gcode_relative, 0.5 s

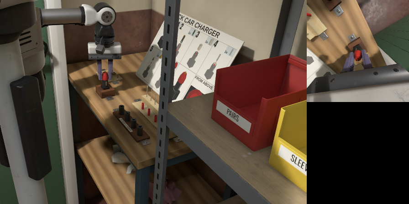R 716 112 923, -1 1 -100, -63 78 1, 23. Base. Camera -182 -533 1447, 78 39 -49, 47 -88 5

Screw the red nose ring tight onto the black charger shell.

G91 G1 X-0.5 Y0.5 Z-0.4 A-0.6 B0.0 C-33.4 S17.1
